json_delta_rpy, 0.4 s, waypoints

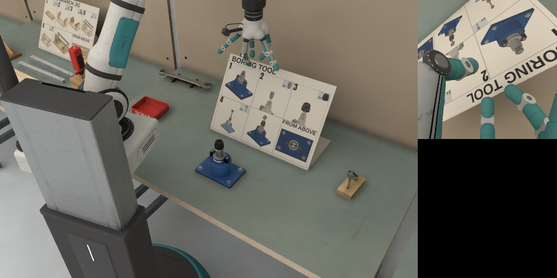R 538 -290 1125, 0 -1 -100, 97 -23 0, 44, tips 0 -30 147, 112 -37 129, 17 24 146, -17 24 147, -110 -36 132. Base. Camera -711 -674 1864, 70 32 -64, 38 -92 -5

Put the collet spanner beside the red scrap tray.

{"arm": {"position": {"x": 71.0, "y": 125.3, "z": 0.5}, "rotation": {"roll": 0.3, "pitch": -0.2, "yaw": 1.0}, "grip": 0.27, "thumb": {"thumb_x": 0.0, "thumb_y": 0.3, "thumb_z": 0.0}, "index": {"index_x": 0.0, "index_y": -0.1, "index_z": -0.1}, "middle": {"middle_x": -0.2, "middle_y": -0.2, "middle_z": 0.0}, "ring": {"ring_x": -0.5, "ring_y": 0.4, "ring_z": -0.8}, "little": {"little_x": -3.4, "little_y": -1.0, "little_z": -3.5}}, "base": {"forward": 0.1, "left": 0.0, "turn_left": 0.0}}
